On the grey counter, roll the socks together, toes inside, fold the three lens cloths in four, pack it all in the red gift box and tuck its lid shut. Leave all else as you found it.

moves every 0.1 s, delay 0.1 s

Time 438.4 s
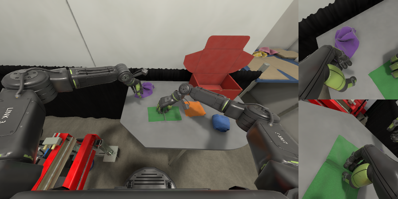C548 R525642349500600500400500500010t515536623i521560624m504562624r487559621l472561609e596580296 L486616367525594478493479403029t515475624i521431625m504431625r488430622l472429609e412550308 E500548

Rt500496501
R501503499i500504501m500501501r500502501l500502500
R501502499t500495502i500503501m500502501
Rt500504499i500499500m500499500r501500500l500500499
R501501498t501513496i500494498m500497499l500499500
Rt502520493i500490497m500495498r500498500l500498500
hold
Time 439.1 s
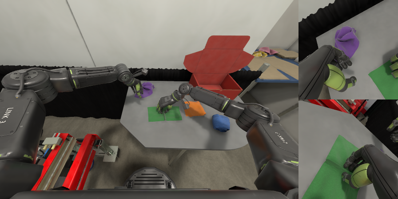C548 R525642349500600500400500500004t516541621i521558624m504560624r488559621l472561609e596580296 L486616367525594477493479403029t515475624i521431625m504431625r488430622l472429609e412550308 E500548

Rm500497499r500498500
Ri499493498m500496499l500499500
Rt501512495r500498500l500499500
R500501499i499492497l500498500
Rm500496499r500498500
Rt502513495i500491497
hold
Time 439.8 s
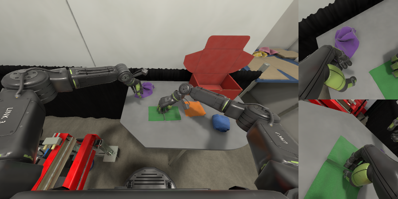C548 R525642349500600500400500500000t516543622i521558624m504558624r488556622l472558609e596580296 L486616367525594478493479403029t515475624i521431625m504431625r488430622l472429609e412550308 E500548

Rm501496499
Rr500499500l500499500
Rt501514494m501495499
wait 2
R500496498i500490497
R500490498500500500500r500499500
R500483499500500501500l501499500
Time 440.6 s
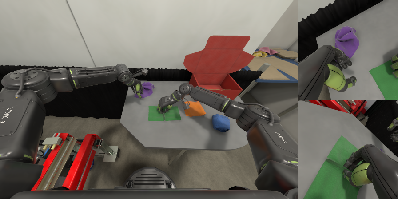C548 R525642349500600500400500500000t516543622i521558624m505557624r488555622l472557609e596580296 L486616367525594478493479403029t515475624i521431625m504431625r488430622l472429609e412550308 E500548

R500478499500500502500t501515494m500495498
R500476499500500503500i499490496
R500476499500500504500r500499500l500499500
R500476498500500505500i499489496
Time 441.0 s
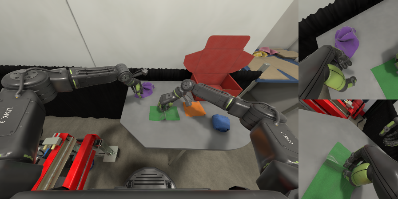C548 R525633349497600500400497500000t516542622i522557625m504557625r488554622l473556609e599577295 L486616367525594478493479403029t515475624i521431625m504431625r488430622l472429609e412550308 E500548

R500476498500500506500t501516493
R501476499500500507500r500499499
R500477498500500508500m500495498
R500479497500500509500e506497497
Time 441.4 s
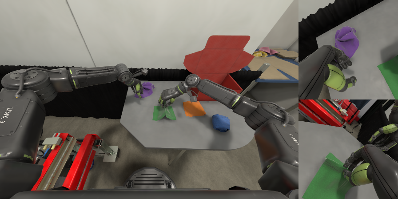C548 R525623348488599500401488500000t516543622i522558625m504557625r488554622l473555609e601576294 L486616367525594478493479403029t515475624i521431625m504431625r488430622l472429609e411550308 E500548

R499480497499500509500
R497481494500500508500r500499500
R494482489500500508500
R491483484500500508500
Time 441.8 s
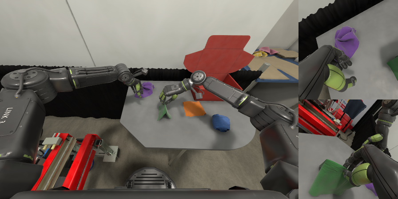C548 R524615347476597500403476500000t516543622i522558625m504557625r488553621l473555609e605575291 L486616367525594478493479403029t515475624i521431625m504431625r488430622l472429609e411550308 E500548

R490486482500500508500
R490490482500500508500
R490495482500500508500
R489498481500500507500
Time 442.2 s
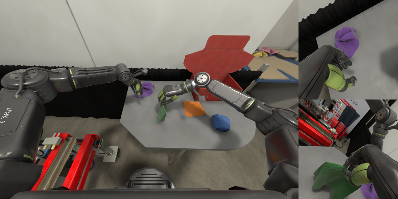C548 R519609340463593500407463500000t516543622i522558625m504557625r487553622l473555609e609577286 L486616367525594478493479403029t515475624i521431625m504431625r488430622l472429609e411550308 E500548

R489499481500500507500
R489499480500500507500
R490500480500500506500
R491500484499500505500e503503494
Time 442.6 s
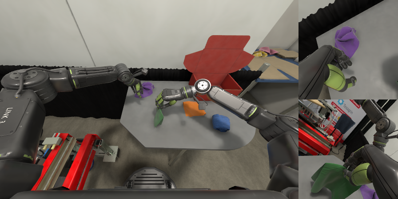C548 R515608332455589500411455500000t516543622i522558625m504557625r487553622l473555609e610580283 L486616367525594478493479403029t515475624i521431625m504431625r488430622l472429609e411550308 E500548

R494499489499500504500
R497499494
hold
R499499499
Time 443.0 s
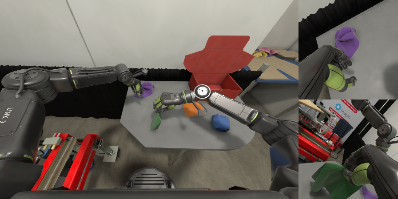C548 R512609328450587500413450501000t516543622i522558625m504557625r487553622l473555609e612581281 L486616367525594478493479403029t515475624i521431625m504431625r488430622l472429609e412550308 E500548

hold
hold
hold
hold
